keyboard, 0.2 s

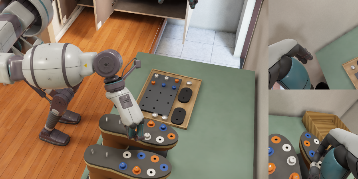R -9 844 680, 0 100 1, 43 1 -90, 3, tips 24 41 132, 27 73 135, 9 55 78. L 187 706 1304, 0 100 0, -97 0 26, 119, tips 22 14 152, 30 -130 154, 6 -130 154. Base. Camera 1052, 0 69 73, 100 0 0

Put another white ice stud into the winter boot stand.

R> a11 f2 s35 x3
